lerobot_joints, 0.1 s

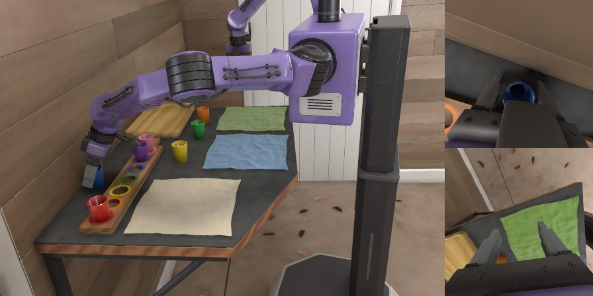R joints 165 19 -2 120 -11 -54 -69, 427 -303 142, 0 0 -100, -100 -8 0, 70. L joints 108 52 51 82 66 60 -138, 641 402 35, 39 17 -91, 40 -92 0, 63. Torso joints 749. Base. Camera -89 1148 540, 36 -83 -42, -93 -36 -8
{"right_j1.pos": 165.2, "right_j2.pos": 19.1, "right_j3.pos": -1.5, "right_j4.pos": 120.2, "right_j5.pos": -10.9, "right_j6.pos": -54.3, "right_j7.pos": -68.6, "right_grip.pos": 74, "left_j1.pos": 107.8, "left_j2.pos": 52.2, "left_j3.pos": 50.6, "left_j4.pos": 81.9, "left_j5.pos": 66.2, "left_j6.pos": 60.4, "left_j7.pos": -138.0, "left_grip.pos": 67, "t1.pos": 749.2, "forward.pos": 0.0, "left.pos": 0.0, "turn_left.pos": 0.0}

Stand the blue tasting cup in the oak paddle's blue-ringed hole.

{"right_j1.pos": 165.2, "right_j2.pos": 19.1, "right_j3.pos": -1.5, "right_j4.pos": 120.2, "right_j5.pos": -10.9, "right_j6.pos": -54.3, "right_j7.pos": -68.6, "right_grip.pos": 74, "left_j1.pos": 107.7, "left_j2.pos": 52.2, "left_j3.pos": 50.6, "left_j4.pos": 81.8, "left_j5.pos": 66.3, "left_j6.pos": 60.4, "left_j7.pos": -138.1, "left_grip.pos": 63, "t1.pos": 749.2, "forward.pos": 0.0, "left.pos": 0.0, "turn_left.pos": 0.0}
